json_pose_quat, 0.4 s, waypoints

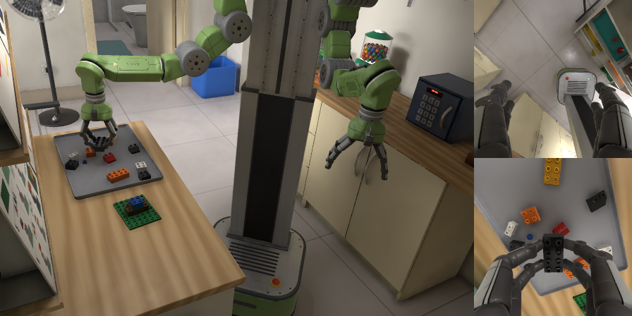R 322 -511 90, 0 -1 -100, -37 93 -1, 25, tips 19 -20 146, 18 21 146, -18 21 146, -18 -20 146. L 354 292 204, 0 0 -100, 0 -100 0, 126, tips 18 74 147, 18 -74 147, -18 -74 147, -18 74 147. Base. Camera 1341 169 781, -83 -18 -53, -25 96 7
{"right": {"position": [0.322, -0.511, 0.090], "rotation": [0.004, 0.187, -0.982, 0.006], "gripper": 0.025, "thumb": [0.019, -0.020, 0.146], "index": [0.018, 0.021, 0.146], "middle": [-0.018, 0.021, 0.146], "ring": [-0.018, -0.020, 0.146]}, "left": {"position": [0.354, 0.292, 0.204], "rotation": [0.001, -1.000, 0.000, 0.001], "gripper": 0.126, "thumb": [0.018, 0.074, 0.147], "index": [0.018, -0.074, 0.147], "middle": [-0.018, -0.074, 0.147], "ring": [-0.018, 0.074, 0.147]}, "base": [0.000, 0.000, 0.000]}

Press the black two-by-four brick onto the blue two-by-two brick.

{"right": {"position": [0.431, -0.382, 0.093], "rotation": [0.001, 0.329, -0.944, -0.001], "gripper": 0.010, "thumb": [0.018, 0.007, 0.133], "index": [0.018, -0.017, 0.125], "middle": [-0.018, -0.018, 0.125], "ring": [-0.018, 0.017, 0.125]}, "left": {"position": [0.354, 0.292, 0.205], "rotation": [0.000, -1.000, 0.000, 0.000]}}
